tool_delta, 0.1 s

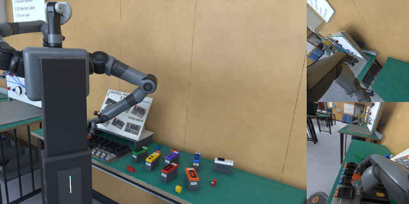R -399 594 1460, -31 91 -28, -66 0 76, 16, tips 17 31 123, 25 63 124, 6 63 125, -14 43 56. L -714 144 1686, 0 100 0, 51 0 -86, 96, tips 17 13 122, 29 -106 123, 6 -107 125, -18 -107 121. Base. Camera 694, 1 24 97, 100 -4 0

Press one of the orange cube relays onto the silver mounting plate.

R501499500500500500485t504534485i499484494m500481491r500500500 L500502499500500500500 B525501555
